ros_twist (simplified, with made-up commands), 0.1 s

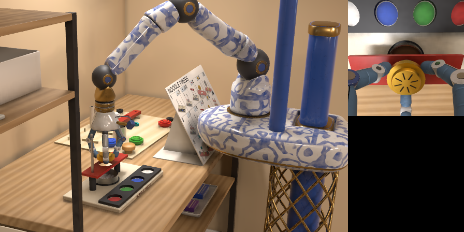R 429 383 101, -1 1 -100, 56 83 0, 51, tips 0 -33 146, 29 16 146, -30 17 146. Base. Camera -262 1713 725, 32 -90 -31, -94 -34 3

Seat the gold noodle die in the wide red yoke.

twist: {linear: {x: 0.012, y: 0.001, z: -0.017}, angular: {x: -0.06, y: -0.02, z: 0.00}}
gripper: {position: 0.036}
thumb: {thumb_x: 0.000, thumb_y: 0.000, thumb_z: 0.000}
index: {index_x: 0.000, index_y: 0.000, index_z: 0.000}
middle: {middle_x: -0.014, middle_y: -0.010, middle_z: 0.005}
cmd_vel: {linear: {x: 0.000, y: 0.000}, angular: {z: 0.00}}
